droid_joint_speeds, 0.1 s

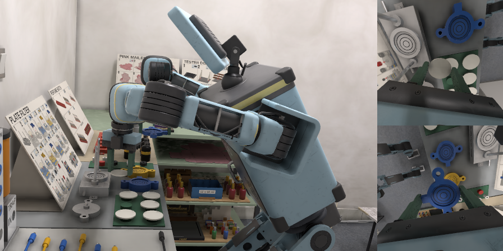R joints 140 37 -85 126 -69 94 1, 367 -120 183, 0 0 -100, 100 0 0, 90. L joints 138 20 -104 101 -77 79 -36, 479 47 90, 0 0 -100, -91 41 0, 55. Torso joints 334. Base. Camera 467 1206 484, -16 -97 -20, -99 14 9

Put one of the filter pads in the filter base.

[0.00, 0.00, 0.00, 0.00, 0.00, 0.00, 0.00, 0.27, -0.01, -0.43, 0.03, -0.47, 0.13, 0.07, 0.68, 0.53, 0.000, 0.000, 0.000, 0.00]
